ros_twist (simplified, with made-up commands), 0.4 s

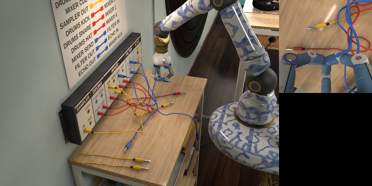R 498 -115 115, 0 9 -100, 100 7 0, 0, tips 0 -8 133, 6 5 133, -5 5 133. Base. Camera 90 1079 896, 33 -76 -56, -93 -37 -5

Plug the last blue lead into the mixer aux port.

twist: {linear: {x: 0.059, y: 0.055, z: 0.084}, angular: {x: -0.21, y: -0.11, z: 1.83}}
gripper: {position: 0.000}
thumb: {thumb_x: 0.000, thumb_y: 0.000, thumb_z: 0.000}
index: {index_x: 0.000, index_y: 0.000, index_z: 0.000}
middle: {middle_x: 0.000, middle_y: 0.000, middle_z: 0.000}
cmd_vel: {linear: {x: 0.000, y: 0.000}, angular: {z: 0.000}}
